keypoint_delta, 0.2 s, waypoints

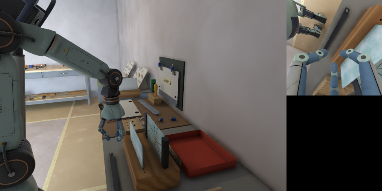R -129 381 632, 1 100 -6, 96 1 26, 34, tips 0 -27 146, 20 12 145, -21 12 145. Base. Camera 1374, -1 30 95, 100 2 0

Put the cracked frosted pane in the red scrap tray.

R516462506492500497508500502t500497501i505503501m496502501
